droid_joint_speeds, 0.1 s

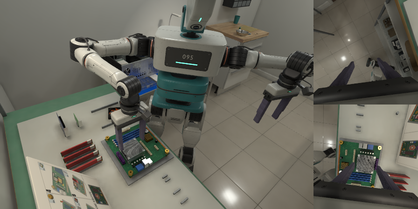R joints 102 40 -100 98 -81 85 12, 479 -177 117, 2 2 -100, 70 -71 0, 85. L joints 121 87 -96 128 107 -108 -110, 300 368 199, 0 0 -100, 45 -89 0, 90. Torso joints 367. Base. Camera 949 -44 703, -78 -7 -63, -15 99 7

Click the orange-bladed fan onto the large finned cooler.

[-0.01, 0.01, 0.00, -0.01, 0.00, -0.01, -0.02, 0.33, 0.00, -0.02, 0.00, 0.00, 0.01, 0.00, 0.02, 0.30, 0.000, 0.000, 0.000, -0.09]
